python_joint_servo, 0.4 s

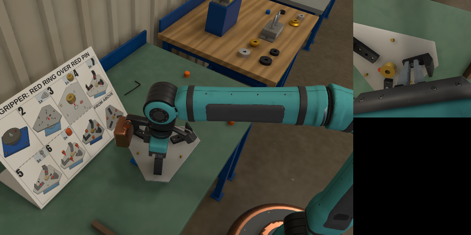R joints -46 -4 106 0 78 -2, 446 395 94, 0 -1 -100, -75 66 0, 10. Base. Camera 4 715 832, 54 -45 -72, -57 -82 8
arm.servo_j([-0.800, -0.069, 1.844, -0.005, 1.369, -0.044])
arm.gripper.move(0.010)
base.move(0.000, 0.000, 0.000)

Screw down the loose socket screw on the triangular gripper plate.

arm.servo_j([-0.800, -0.070, 1.846, -0.004, 1.370, 0.003])
arm.gripper.move(0.007)
